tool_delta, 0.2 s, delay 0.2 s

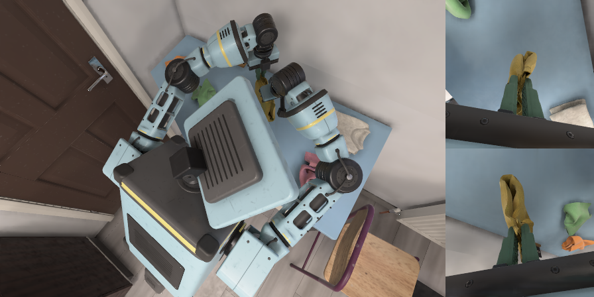R 112 687 492, -11 92 38, -96 0 -27, 7. L 81 687 600, 0 100 2, 96 0 28, 9. Base. Camera 1746, -10 92 38, 99 10 0

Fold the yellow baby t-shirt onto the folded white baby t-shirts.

R475533511499500497499 L528464499500499496499 B508474485
